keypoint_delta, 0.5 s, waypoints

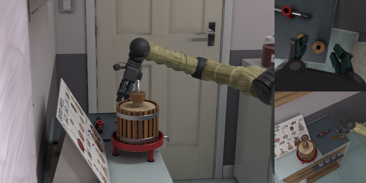R -60 589 1914, -32 95 -1, -2 0 100, 78. Camera 685, 0 28 96, 100 -1 0

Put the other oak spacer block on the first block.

R495558499499501500500500500
